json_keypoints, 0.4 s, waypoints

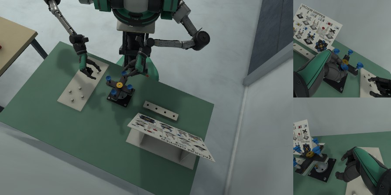R 491 -210 119, 26 71 -65, 94 -35 -1, 27, tips 15 17 125, 15 76 126, 7 43 74, -10 40 66, -21 39 59. L 503 -33 175, 32 -81 -50, -93 -35 -2, 5, tips 16 -33 124, 16 -61 125, 7 -45 63, -10 -43 56, -22 -42 51. Base. Camera 983 50 1004, -38 5 -92, -4 100 8
{"right": {"points": [459.4, -295.1, 197.1, 468.5, -201.4, 119.0, 513.0, -218.2, 118.5], "thumb": [15.3, 17.0, 124.6], "index": [15.3, 75.9, 125.5], "middle": [6.5, 43.2, 74.2], "ring": [-9.7, 40.5, 66.4], "little": [-21.5, 39.1, 59.0]}, "left": {"points": [464.6, 63.9, 234.6, 491.4, -37.4, 174.9, 514.6, -28.6, 175.5], "thumb": [15.7, -33.1, 124.2], "index": [16.1, -61.2, 125.1], "middle": [6.7, -44.8, 63.1], "ring": [-10.1, -42.9, 55.7], "little": [-22.0, -42.0, 50.9]}, "base": [0.0, 0.0, 0.000]}

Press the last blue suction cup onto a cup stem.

{"right": {"points": [459.6, -295.1, 196.9, 468.6, -201.4, 118.7, 513.3, -218.2, 118.3], "thumb": [15.3, 16.8, 124.6], "middle": [6.5, 43.2, 74.3], "ring": [-9.8, 40.5, 65.5], "little": [-21.4, 39.2, 58.7]}, "left": {"points": [464.9, 63.7, 231.6, 493.8, -36.6, 171.7, 512.5, -29.5, 172.2], "thumb": [17.7, -50.6, 118.3], "index": [18.1, -44.6, 119.2], "middle": [6.6, -44.9, 63.1], "ring": [-10.6, -42.4, 55.8], "little": [-21.5, -41.7, 51.4]}, "base": [-0.1, 0.1, 0.000]}
